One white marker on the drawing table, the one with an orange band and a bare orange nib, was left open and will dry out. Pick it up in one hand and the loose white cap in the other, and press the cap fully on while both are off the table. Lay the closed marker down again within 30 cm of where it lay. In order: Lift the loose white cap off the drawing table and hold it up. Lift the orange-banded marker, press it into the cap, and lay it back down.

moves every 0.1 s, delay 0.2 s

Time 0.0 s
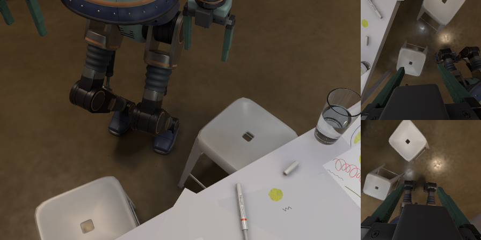C555 R415639412500600501409500541080e362593458 L515650405499600499408500540080e568596453

hold
L503502498500499500500
L507506494500496500500
L515512487499492500500
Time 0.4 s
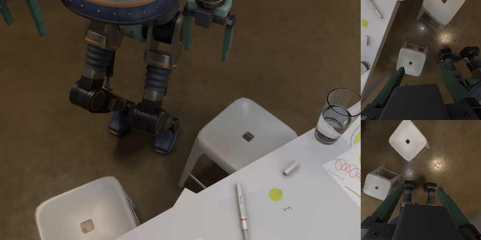C555 R415639412500600501409500541080e362593458 L516650404499600499408500540080e568596453

L522518480498487500500
L528523476498484499500
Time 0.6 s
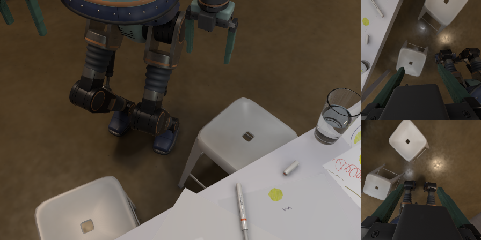C555 R415639412500600501409500541080e362593458 L518653402499600499406500535080e568596454

L531525473498483499500
L533526471498482499500
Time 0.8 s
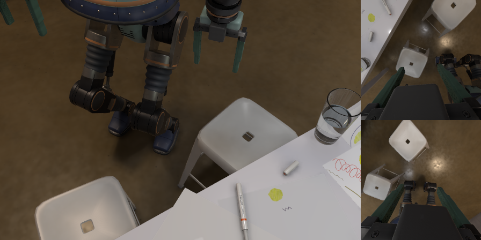C555 R415639412500600501409500541080e362593458 L524658397500600498403500523080e568595455

L532526472497482500489
L532527472497482500500
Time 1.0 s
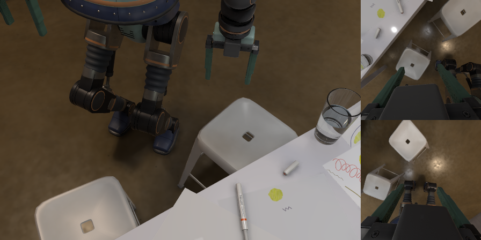C555 R415639412500600501409500541080e362593458 L531663391501600497401501510080e568596454

L533527472498482499500
L533527471498482499500
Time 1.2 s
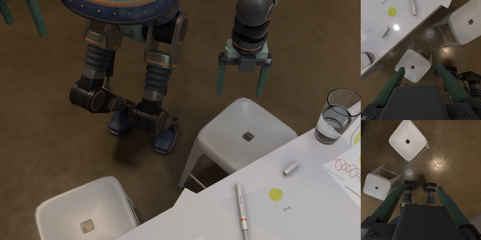C555 R415639412500600501409500541080e362593458 L538669385501600495400501497070e568598452

L532526472497482499500
L533526471497482499500
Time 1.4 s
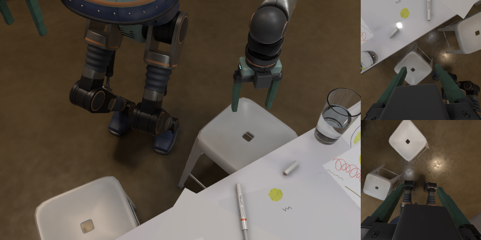C555 R415639412500600501409500541080e362593458 L546675379502600495401501483069e568601448

L533525472497483499500
L532527472497482499500
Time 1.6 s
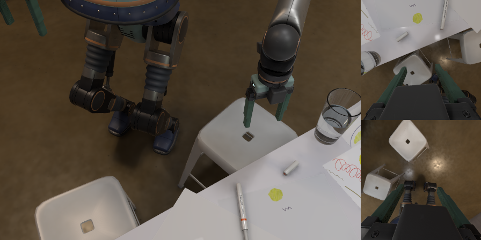C555 R415639412500600501409500541080e362593458 L553681373503600493405501470069e568606445

L529526473497482499500
L526526476498482499500
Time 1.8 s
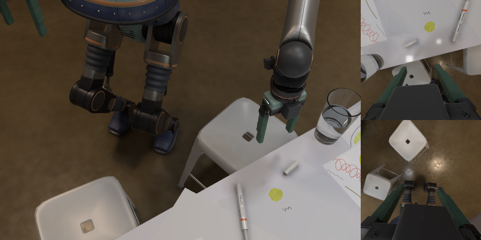C555 R415639412500600501409500541080e362593458 L560687367505600492409501458069e567612441

L521526481498484499500
L515521487498487499500
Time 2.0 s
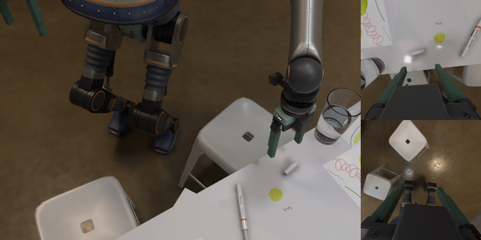C555 R415639412500600501409500541080e362593458 L566693362506599492416501446069e565620438

L509514491498491500500
L504507495499495500500
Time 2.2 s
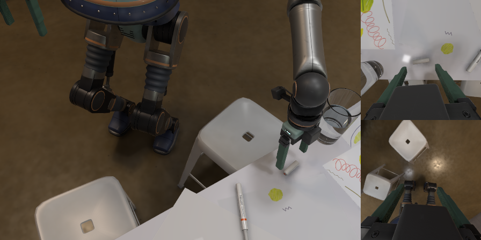C555 R415639412500600501409500541080e362593458 L569698359507599492422501437069e564625435

hold
L500500500
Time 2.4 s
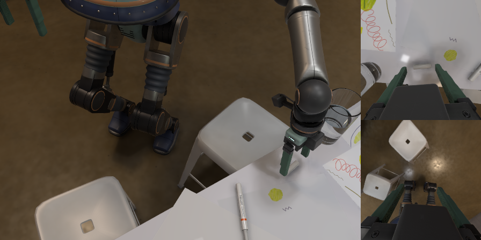C555 R415639412500600501409500541080e362593458 L570700358508599491425500434069e563627434

hold
hold
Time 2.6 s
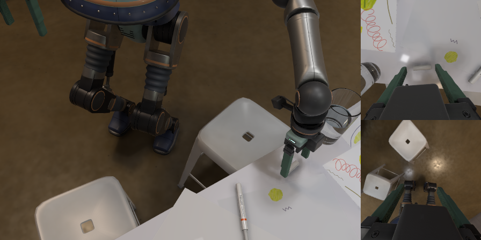C555 R415639412500600501409500541080e362593458 L571700358508599491425500434069e563627434

L499502500
L498505499500501500500
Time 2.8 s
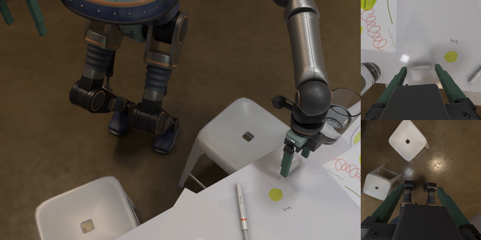C555 R415639412500600501409500541080e362593458 L571700358508599491425500434069e563627434

L497510499
L497512500500501500489
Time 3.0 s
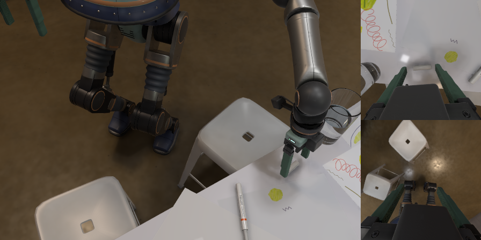C555 R415639412500600501409500541080e362593458 L570701358508599491425500434069e563627434

L498511500
L500507500500501500500
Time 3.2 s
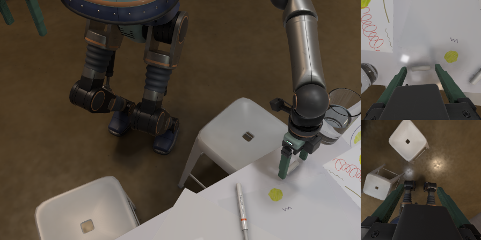C555 R415639412500600501409500541080e362593458 L570703358508599491424500435069e562628434

L500503500
L500501500
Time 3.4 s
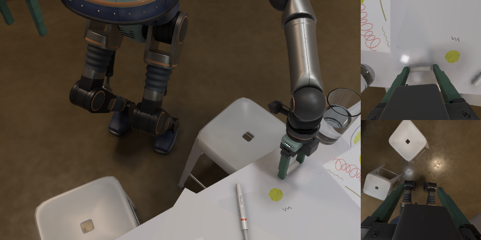C555 R415639412500600501409500541080e362593458 L569705358508599491424500435058e562629433

hold
L500501500500500500460
L500501500500500500460
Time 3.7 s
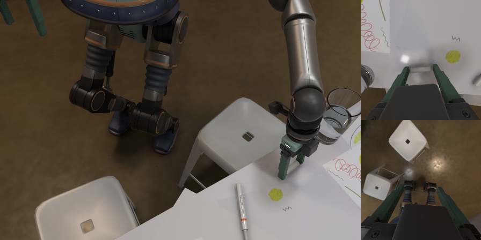C555 R415639412500600501409500541080e362593458 L569705358508599491424500435058e562629433

L501501500500500499460
L501501500500500500490
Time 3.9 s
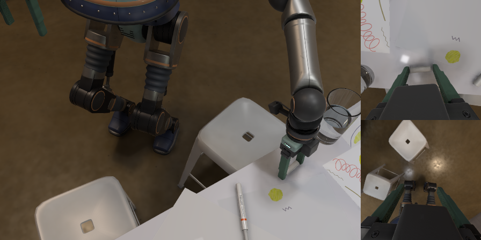C555 R415639412500600501409500541080e362593458 L569705358507599491424500435049e562629433

L500501500500500500490
L500501500500500500490
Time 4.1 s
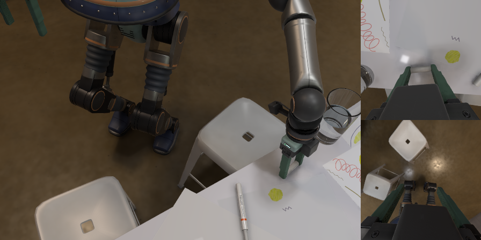C555 R415639412500600501409500541080e362593458 L569705358508599491424500436048e562629433

hold
hold
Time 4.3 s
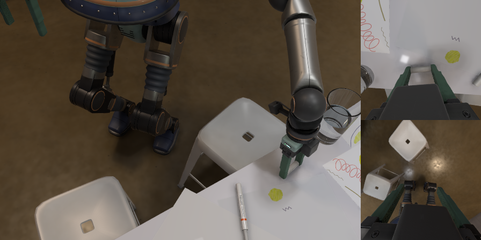C555 R415639412500600501409500541080e362593458 L569705358507599491424500435048e562629433

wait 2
R503502498499500499500 L500495500
R506505495498501497460 L499488501501499502500
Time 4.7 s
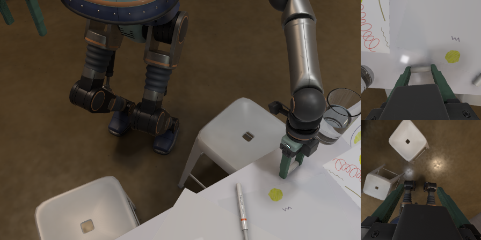C555 R415639412500600501409500541080e362593458 L569705358508599491424500436048e562629433

R510509492496501494460 L498478500502499503500
R513513488494501492460 L495471501504499504500
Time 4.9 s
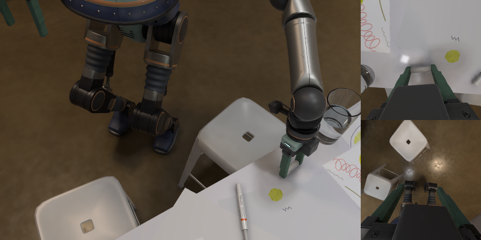C555 R416640411502600499409502541079e362593458 L569703358506599491424499435048e562628434

R517517485492502490464 L484473503504499505500
R520519482492503489500 L471479505504499506500
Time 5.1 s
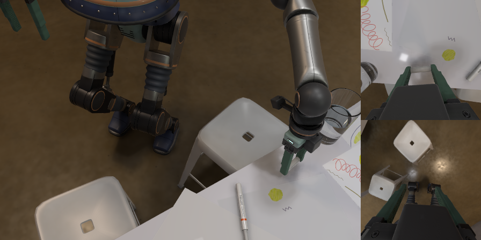C555 R419642409508600495410509542061e361596458 L568697358504600494424499435048e562628433

R521519482491502488500 L458487507504499506500
R521519482491502488500 L449493507504499506500
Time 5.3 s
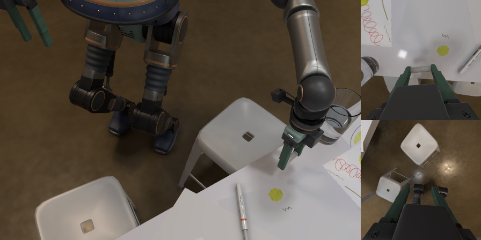C555 R422646406514599491411517543047e360598457 L564693359500600496425497434048e562627433

R520518482491502488500 L445496508504499506500
R520518482491502488500 L445496508504499507500
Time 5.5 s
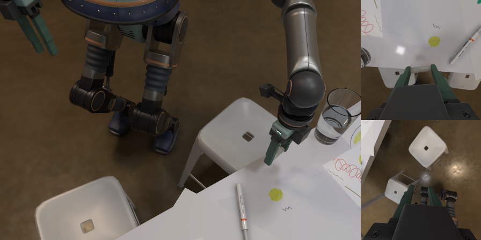C555 R428651401524595483415530543034e358604457 L551690360495600499426496433048e562627432

R521519482491503488500 L444496508504499507500
R521519482491503488500 L444495508504499506500
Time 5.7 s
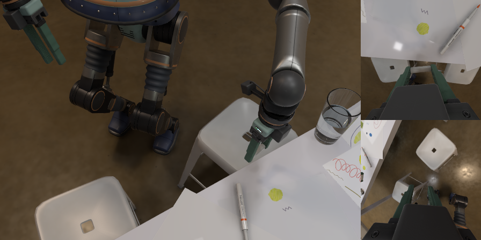C555 R432655397532592476418540542034e357609456 L539689362491600502426494433048e561629431

R521518482491502488500 L443496509505499506500
R519517482491502489500 L445495508504499507500e487510487
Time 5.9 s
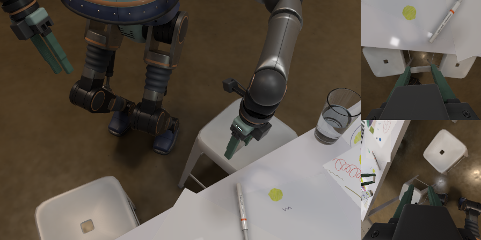C555 R436658395538588471422547541034e357611456 L530688363487599504427493432048e560630430

R520518482491502488500 L445495508504499507500
R520518483491502488500 L446495508504499506500
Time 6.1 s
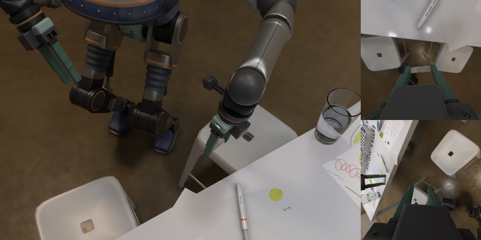C555 R441663390546581464428558538034e357619456 L515687365482598507428492431048e556635426

R519518482491503488500 L444496508504499506500
R519517482491503488500 L445496508504499506500
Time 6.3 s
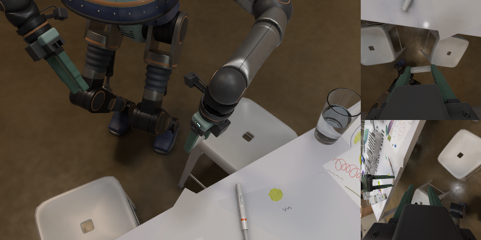C555 R446667386553574458435567535034e358625455 L503686367477597510429490430048e552637423

R520517483491502488500 L445496508504499507500
R519516483491502489500 L446495507504499506500
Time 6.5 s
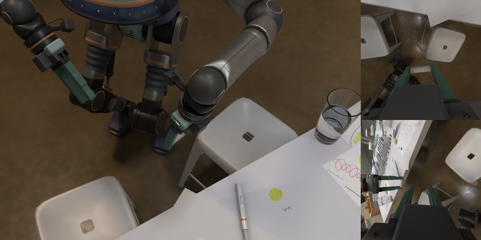C555 R450670382558566452442575532034e359631456 L491685368473595513430490430048e547641419

R517515484492502490500 L447495507504499506500
R514513487493502491500 L452495506503499506500
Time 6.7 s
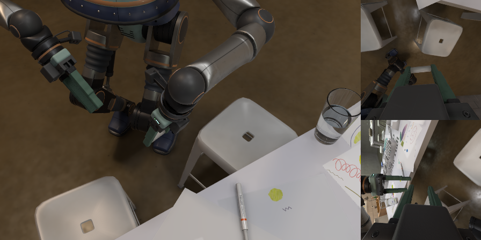C555 R454674379563557447449581528034e361637456 L479684370469594515431488429048e541644416

R510509491495502494500 L464497505502500505500
R507505494497501496500 L477498504501500503500
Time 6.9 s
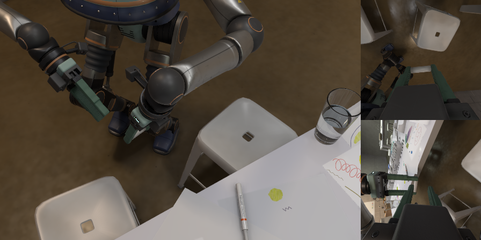C555 R458677376566550444455586524034e364642456 L469682371465592518432487428048e535646413

R503502497 L489499502
R500502499
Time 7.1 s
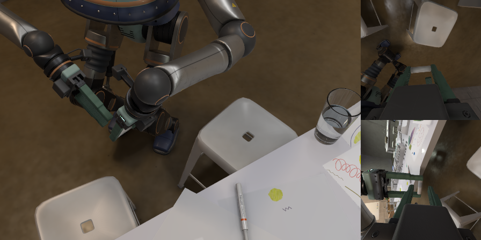C555 R459678375567547442458588523034e366644456 L463682372463591518432486428048e533647412

hold
L500500500
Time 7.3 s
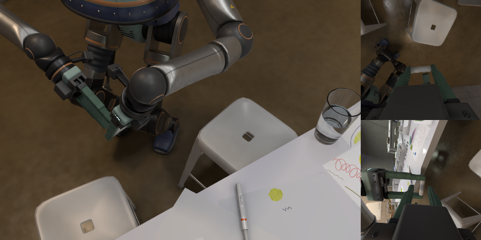C555 R459678374567546442459588522034e366644456 L462682372462591518432486428048e532647412

R501500500
R504503498
R507506496
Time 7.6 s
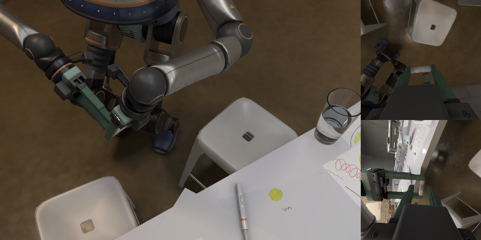C555 R460679374567546442459588523034e366644456 L462682372462591518432486428048e532647412

R511509494499500500500
R513511492499500500489
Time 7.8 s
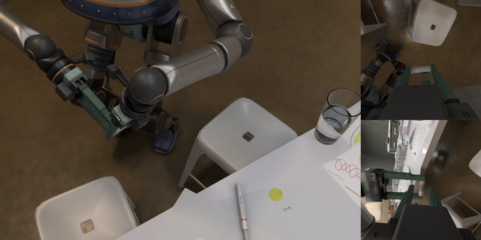C555 R461680373567546442459588523034e368645456 L462682372462591518432486428048e532647412

R512510492
R508506493
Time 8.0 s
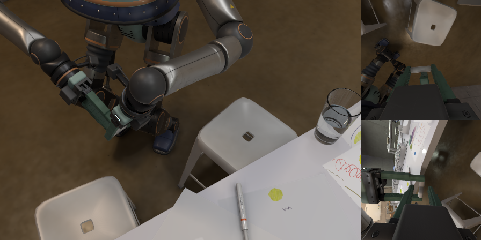C555 R464682372567546442459588522034e371646455 L462682372462591518432486428048e532647412

hold
hold
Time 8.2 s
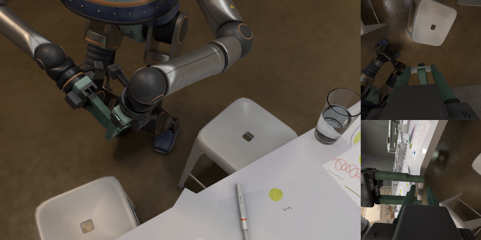C555 R466684370567546442459588522023e374646454 L462682372462591518432486428048e532647412

hold
R500500499500500500477
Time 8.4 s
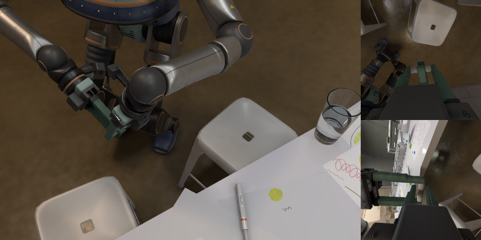C555 R466684370567546442459588522023e374646454 L462682372462591518432486428048e532647412

hold
R500500500
